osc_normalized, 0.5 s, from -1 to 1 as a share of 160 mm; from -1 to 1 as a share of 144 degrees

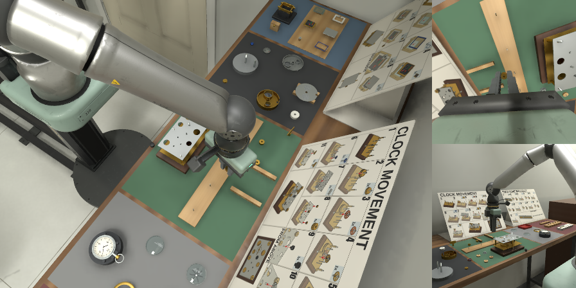R 577 21 920, 0 0 -100, -97 25 0, 13. Base. Camera 693 -234 1586, -23 39 -89, 85 53 1

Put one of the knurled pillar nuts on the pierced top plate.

[-0.443, -0.137, 0.182, 0.001, -0.002, 0.278, 1.00, 0.000, 0.000, 0.000]
